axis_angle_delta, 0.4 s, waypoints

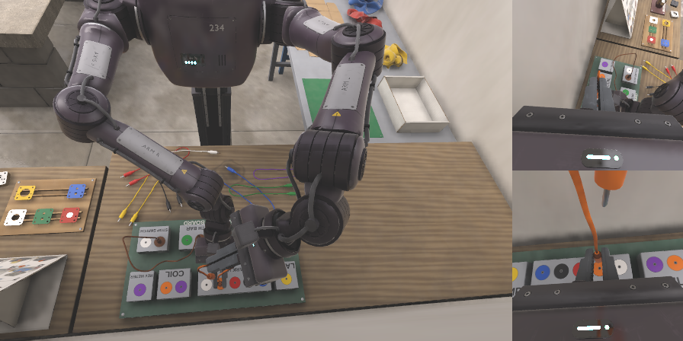R 679 16 973, 73 -1 -68, -1 -100 -1, 12. L 683 17 1250, 12 -70 -70, -99 -16 0, 2. Base. Camera 769 37 1722, -49 12 -87, 9 99 9

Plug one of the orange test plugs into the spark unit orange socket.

right position: -0.8 0.1 -1.6; gripper: 0.0
left position: -0.2 0.0 -1.2; gripper: 0.0
base: 0.0 0.0 0.0
